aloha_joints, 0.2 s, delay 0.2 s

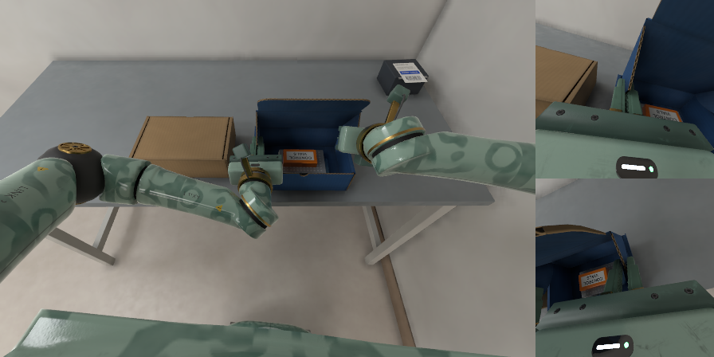R joints 79 43 -90 121 52 -94 116, 539 -157 149, 74 1 -67, -2 -100 -4, 10. L joints 69 20 -106 106 17 -119 149, 535 64 119, 98 8 -17, 9 -100 3, 3. Torso joints 320. Base. Camera 144 6 544, 56 5 -83, 9 -100 0
[1.199, 0.351, -1.852, 1.853, 0.302, -2.074, 2.594, 0.02, 1.376, 0.758, -1.576, 2.120, 0.900, -1.634, 2.028, 0.09, 0.320, 0.000, 0.000, 0.000]

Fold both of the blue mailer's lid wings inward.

[1.193, 0.351, -1.845, 1.848, 0.305, -2.081, 2.599, 0.00, 1.413, 0.787, -1.547, 2.240, 1.029, -1.775, 2.077, 0.21, 0.320, 0.000, 0.000, 0.000]
